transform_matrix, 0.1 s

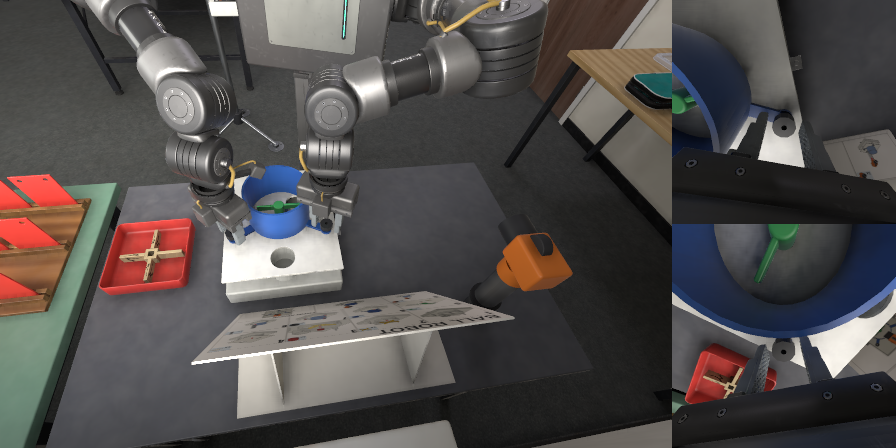R 583 -76 127, 0 0 -100, 49 87 0, 40. L 522 113 127, 0 0 -100, 15 99 0, 41. Base. Camera 906 170 667, -58 -5 -81, -16 99 5
right matrix: -0.874 0.486 -0.003 0.583 0.486 0.874 -0.002 -0.076 0.001 -0.003 -1.000 0.127; gripper: 0.040
left matrix: -0.988 0.154 0.003 0.522 0.154 0.988 -0.002 0.113 -0.003 -0.001 -1.000 0.127; gripper: 0.041
base: 0.000 0.000 0.000

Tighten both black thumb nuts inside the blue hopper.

right matrix: -0.730 0.683 -0.003 0.583 0.683 0.730 -0.001 -0.075 0.001 -0.003 -1.000 0.129; gripper: 0.000
left matrix: -0.925 0.380 -0.009 0.522 0.380 0.925 0.002 0.114 0.010 -0.001 -1.000 0.128; gripper: 0.001
